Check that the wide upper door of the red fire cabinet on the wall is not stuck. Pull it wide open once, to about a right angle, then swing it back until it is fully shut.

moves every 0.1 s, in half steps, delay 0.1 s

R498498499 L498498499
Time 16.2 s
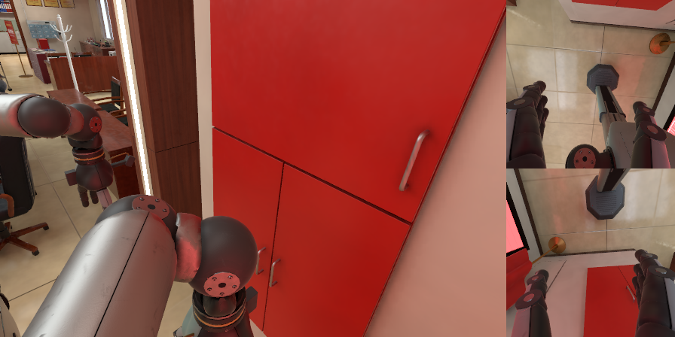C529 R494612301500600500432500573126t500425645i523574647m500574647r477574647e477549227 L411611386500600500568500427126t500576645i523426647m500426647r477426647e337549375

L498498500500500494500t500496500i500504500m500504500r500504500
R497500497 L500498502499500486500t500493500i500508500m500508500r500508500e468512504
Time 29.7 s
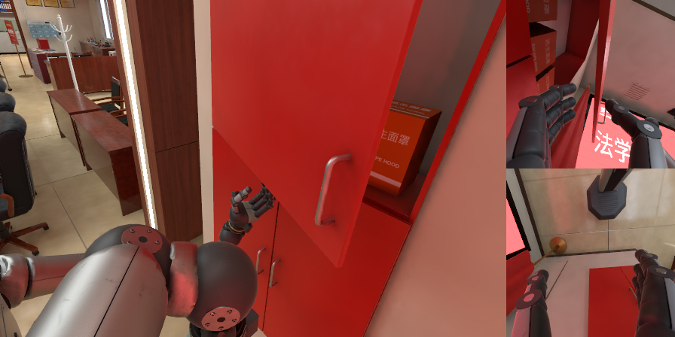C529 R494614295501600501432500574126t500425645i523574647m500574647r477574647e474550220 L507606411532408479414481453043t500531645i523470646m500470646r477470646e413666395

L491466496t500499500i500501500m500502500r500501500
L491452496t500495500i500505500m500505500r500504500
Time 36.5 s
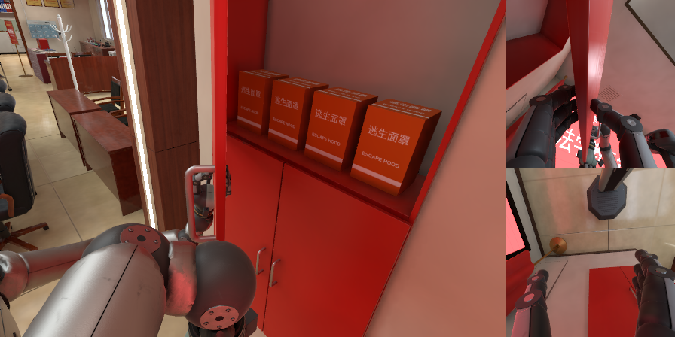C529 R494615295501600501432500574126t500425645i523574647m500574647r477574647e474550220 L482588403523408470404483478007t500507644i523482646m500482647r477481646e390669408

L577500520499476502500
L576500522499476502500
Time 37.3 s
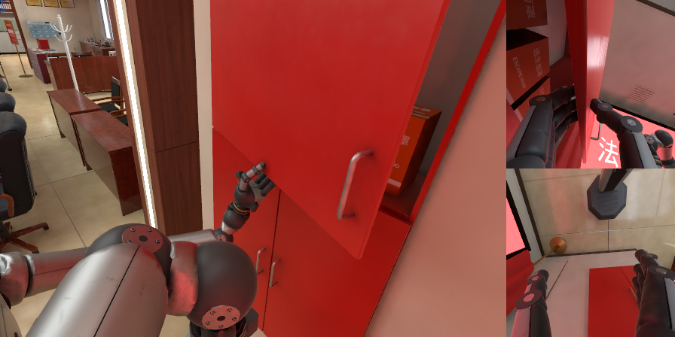C529 R494615295501600501432500574126t500425645i523574647m500574647r477574647e474550220 L512588413533408480416481449008t500507644i523482646m500481647r477480646e413661398

L519498512498492500500t500501500r500499500
L508498506t500501500i500499500m500499500
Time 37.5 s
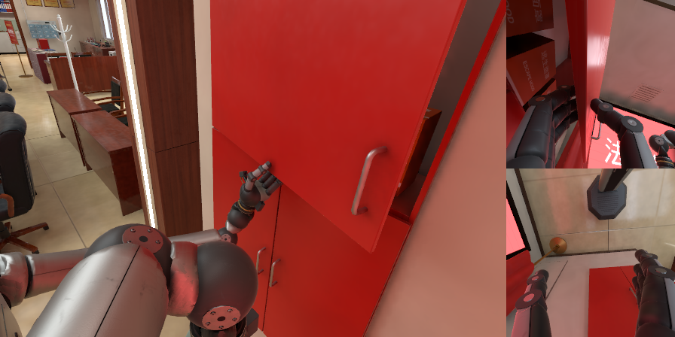C529 R494615295501600501432500574126t500425645i523574647m500574647r477574647e474550220 L515588415533407482418481446010t500508644i523481646m500480647r477480646e417659395

Lt500503500i500497500m500497500r500497500
L494496500t500509500i500493500m500493499r500493500
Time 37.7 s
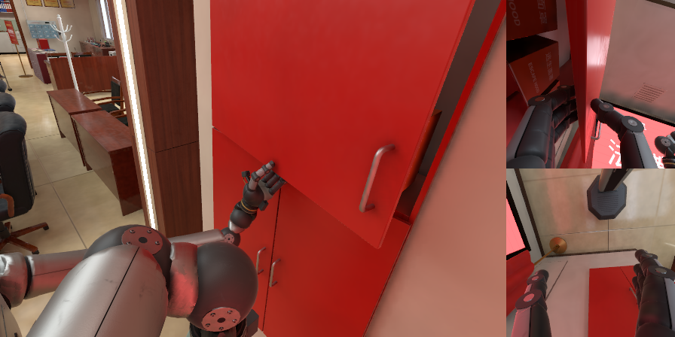C529 R494615295501600501432500574126t500425645i523574647m500574647r477574647e474550220 L517589416534408483419480444011t500509644i523480646m500480647r477479647e419658394

Lt500516500i500490500m500491499r500490500
Li500493500m500494500r500493500
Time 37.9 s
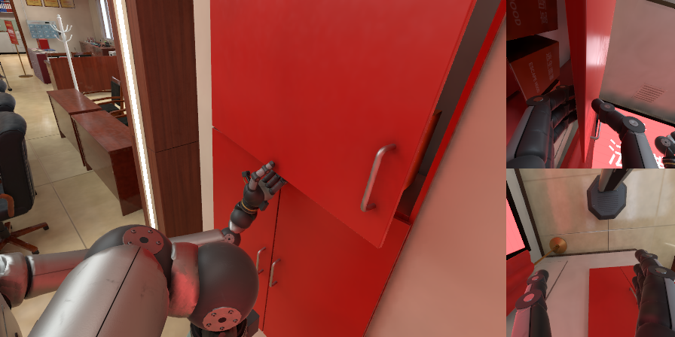C529 R495615295501600501432500574126t500425645i523574647m500574647r477574647e474550220 L517588416534408483419480444017t500512644i523478646m500477647r477476647e419658394

Li500497500m500498500r500497500
L496502499t500505500i500501500m500502500r500501500
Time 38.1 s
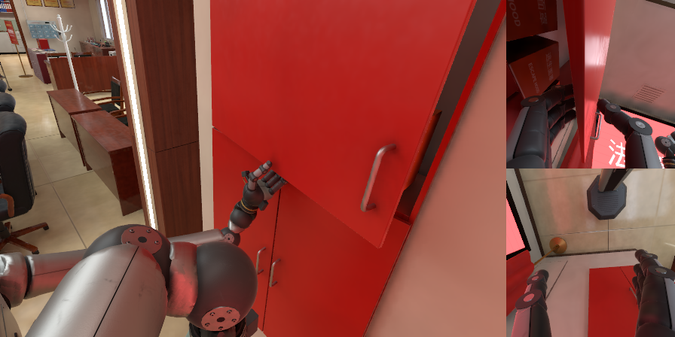C529 R494614295501600501432500574126t500425645i523574647m500574647r477574647e474550220 L517588416534408483419480444031t500521645i523472646m500472646r477470647e419658394

L496520499i500502500m500503500r500502500
L493540498i500503500m500503500r500503500
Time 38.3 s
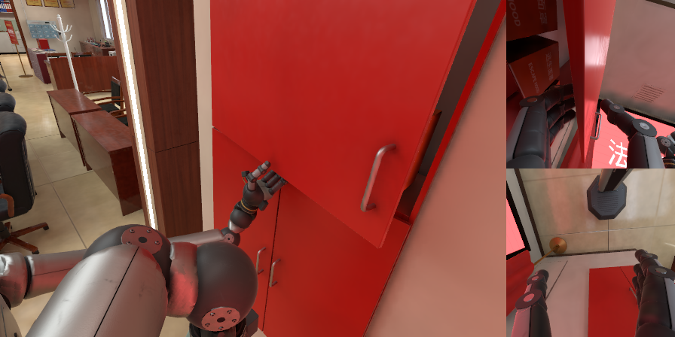C529 R494615295501600501432500574126t500425645i523574647m500574647r477574647e474550220 L517589416534408483419481444035t500525645i523472646m500473647r477470647e419659394

L490562494r500503500
L486574487498498500500t500499500i500501500r500502500
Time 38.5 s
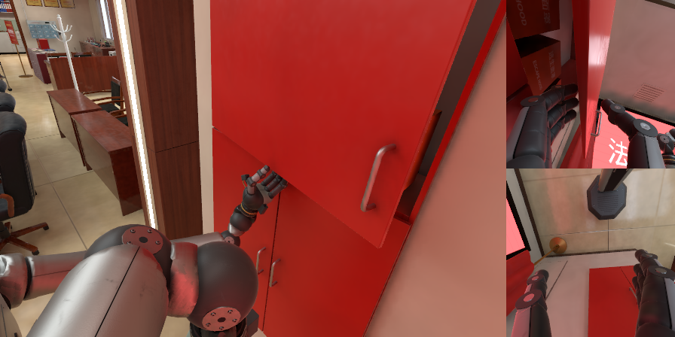C529 R494615295501600501432500574126t500425645i523574647m500574647r477574647e474550220 L517593416534408483419480444034t500526645i523473646m500474647r477471647e419660393

L475566467493496506500t500496500i500504500m500504500r500504500e461540510
L464550447487494514500i500505500m500505500r500505500e425534546
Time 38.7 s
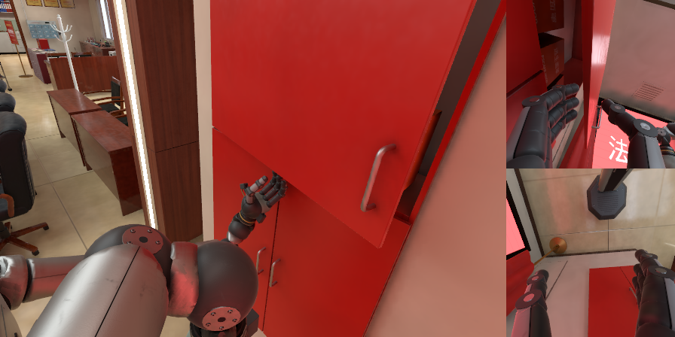C529 R495615295501600501432500574126t500425645i523574647m500574647r477574647e474550220 L516603414536408485420479443033t500525645i523474646m500475647r477473647e414667393

L460520438482494517500t500496500m500505500r500505500e414512561
L465486434478494520500t500496500i500505500m500505500r500505500e429484561
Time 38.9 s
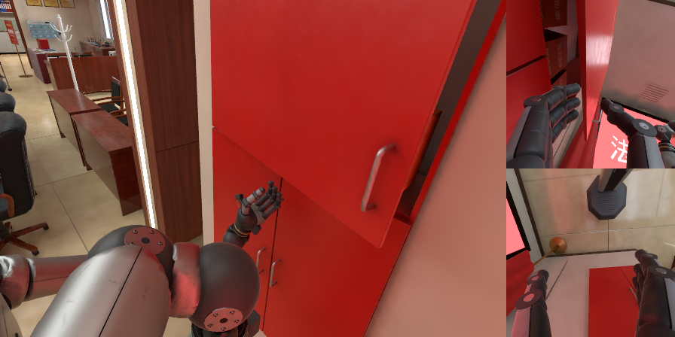C529 R495615295501600501432500574126t500425645i523574647m500574647r477574647e474550220 L512609407542410492424470443027t500523645i523477646m500478647r477476647e404668400

L475462432477492522500t500496500i500504500m500505500r500505500e454460555
L489444431477490522500t500496500i500504500m500505500r500505500e481452540
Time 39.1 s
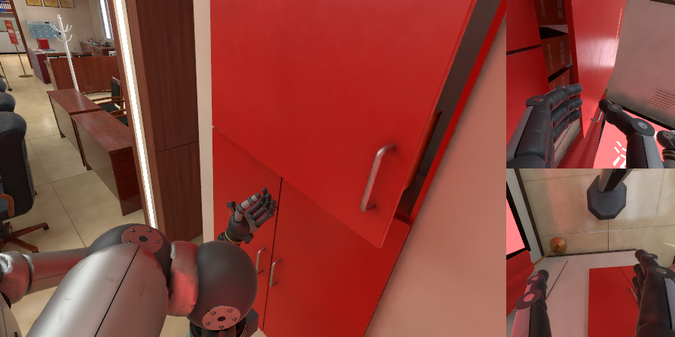C529 R494614295501600501432500574126t500425645i523574647m500574647r477574647e474550220 L509606401549413501428459444022t500521645i523480646m500481647r477479647e398664406

L503422429477488524500t500496500i500504500m500505500r500505500e509456518
L517412436481490521500t500496500i500504500m500505500r500505500e531464501
